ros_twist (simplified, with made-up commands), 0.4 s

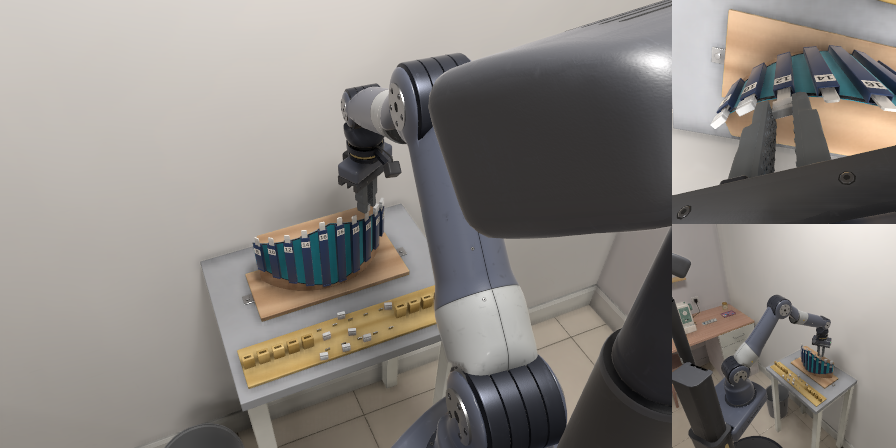R 531 -276 206, -1 0 -100, -7 100 0, 16. Base. Camera -66 370 976, 53 -50 -68, -71 -70 -4

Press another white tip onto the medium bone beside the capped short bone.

twist: {linear: {x: 0.001, y: 0.001, z: -0.040}, angular: {x: 0.00, y: 0.00, z: 0.00}}
gripper: {position: 0.000}
cmd_vel: {linear: {x: 0.000, y: 0.000}, angular: {z: 0.000}}
